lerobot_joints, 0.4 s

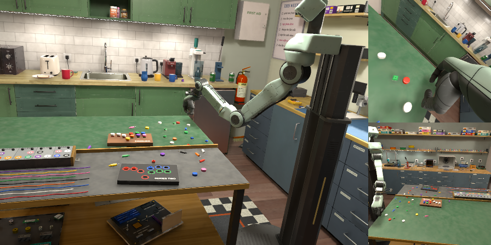R joints 44 36 85 -12 -86 17, 566 -505 67, -1 0 -100, 43 -90 -1, 12, tips 22 34 129, 24 78 131, 8 53 90, -13 49 80. Torso joints 607. Base. Camera 613 1391 630, -1 -95 -31, -100 -1 7
{"j1.pos": 43.9, "j2.pos": 35.5, "j3.pos": 85.0, "j4.pos": -12.4, "j5.pos": -85.9, "j6.pos": 17.3, "grip.pos": 11, "thumb_x.pos": 22.5, "thumb_y.pos": 34.1, "thumb_z.pos": 128.9, "index_x.pos": 23.6, "index_y.pos": 78.3, "index_z.pos": 130.6, "middle_x.pos": 8.2, "middle_y.pos": 52.7, "middle_z.pos": 89.7, "ring_x.pos": -13.3, "ring_y.pos": 48.7, "ring_z.pos": 79.6, "t1.pos": 606.7, "forward.pos": 0.0, "left.pos": 0.0, "turn_left.pos": 0.0}

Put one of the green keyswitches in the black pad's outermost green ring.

{"j1.pos": 40.6, "j2.pos": 37.9, "j3.pos": 78.6, "j4.pos": -4.1, "j5.pos": -79.4, "j6.pos": 6.2, "grip.pos": 11, "thumb_x.pos": 22.7, "thumb_y.pos": 33.5, "thumb_z.pos": 129.6, "index_x.pos": 23.6, "index_y.pos": 79.0, "index_z.pos": 130.6, "middle_x.pos": 8.3, "middle_y.pos": 52.7, "middle_z.pos": 89.0, "ring_x.pos": -13.3, "ring_y.pos": 48.8, "ring_z.pos": 79.0, "t1.pos": 606.6, "forward.pos": 0.0, "left.pos": 0.0, "turn_left.pos": 0.0}
